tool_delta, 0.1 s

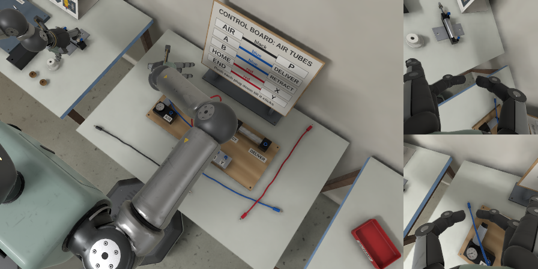R -154 994 601, -4 75 66, 99 14 -9, 18, tips 0 -18 129, 23 102 129, 0 17 131, -23 101 131. L -519 940 685, 7 82 57, 84 -36 41, 17, tips 0 18 129, 23 -95 135, 0 -16 131, -23 -95 135. Base. Camera 1182, -1 95 30, 100 1 0

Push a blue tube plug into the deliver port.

R472489545497495471499t500500500i500500500m500500500r500503497 L500500500500500500500t500500500i500496496m500500500r500496496 B500500500
